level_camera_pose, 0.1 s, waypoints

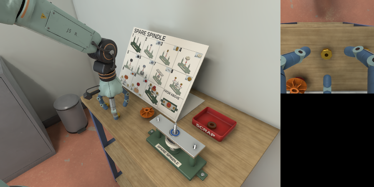R -139 439 500, 0 100 0, -16 0 99, 74, tips 0 -45 147, 39 22 146, -39 22 146. Base. Camera 486, -5 59 80, 100 9 0
R465610375500600500484500599074t500500500i500500500m500500500 B500500500

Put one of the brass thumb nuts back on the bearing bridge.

R465616374500600500485500599074m499501500 B500501500
